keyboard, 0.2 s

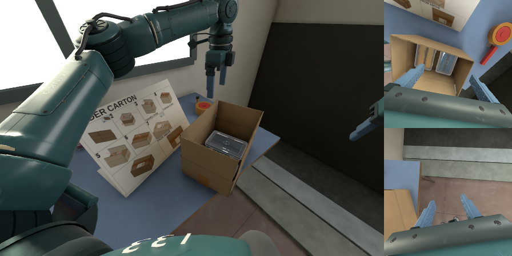R 443 234 240, 19 94 28, 82 0 -57, 60. L 87 194 469, 4 100 0, 47 -2 88, 110. Base. Head 23 39. Camera 492, 0 63 78, 100 0 0

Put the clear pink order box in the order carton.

L> a44 r31 w10 i1 q4 l2
